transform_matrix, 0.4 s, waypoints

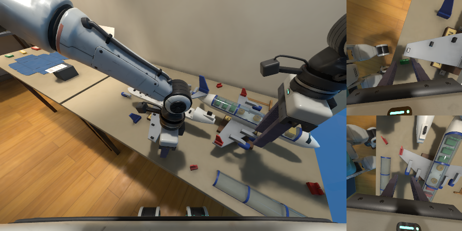R 330 -260 176, 0 0 -100, 87 -50 0, 45. L 354 36 51, 1 17 -98, 100 -4 0, 53. Base. Head 0 49. Camera 148 0 475, 66 0 -75, 0 -100 0
right matrix: 0.496 0.868 -0.002 0.330 0.868 -0.496 -0.001 -0.260 -0.002 -0.001 -1.000 0.176; gripper: 0.045
left matrix: 0.038 0.999 0.006 0.354 0.984 -0.038 0.173 0.036 0.173 -0.001 -0.985 0.051; gripper: 0.053
base: 0.000 0.000 0.000
head: -0.001 0.851

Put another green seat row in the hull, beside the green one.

right matrix: 0.496 0.868 -0.002 0.330 0.868 -0.496 -0.001 -0.260 -0.001 -0.002 -1.000 0.176
left matrix: 0.038 0.999 0.006 0.354 0.984 -0.039 0.173 0.036 0.173 -0.001 -0.985 0.018
head: -0.002 0.851
